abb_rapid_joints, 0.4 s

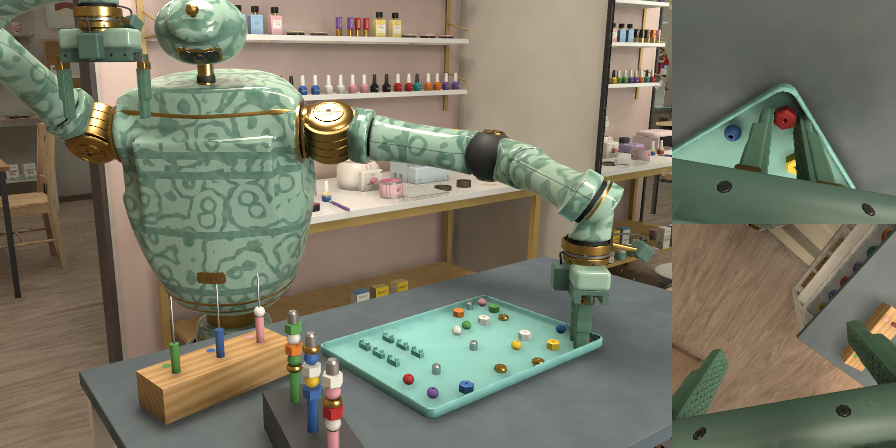R joints 145 24 -91 98 -93 125 -147, 403 -74 354, 0 0 -100, 0 100 0, 110. L joints 68 79 -59 65 117 -102 -78, 445 649 16, -1 0 -100, 100 -7 -1, 20. Torso joints 229. Base. Camera 1378 374 410, -97 -9 -23, -9 100 -1
T_ROB_R: MoveAbsJ [145.2,24.1,-90.5,97.7,-93.2,125.5,-146.8], vmax, fine, tool0;
T_ROB_R: g_MoveTo 110.0;
T_ROB_L: MoveAbsJ [67.8,78.8,-58.7,64.8,117.1,-102.3,-77.6], vmax, fine, tool0;
T_ROB_L: g_MoveTo 20.0;
Set_torso [228.7];
Set_base [0.0,0.0,0.0];

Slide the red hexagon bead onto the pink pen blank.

T_ROB_L: MoveAbsJ [67.9,78.8,-58.7,64.9,117.2,-102.6,-77.3], vmax, fine, tool0;
T_ROB_L: g_MoveTo 0.0;
Set_base [-0.2,0.0,0.0];
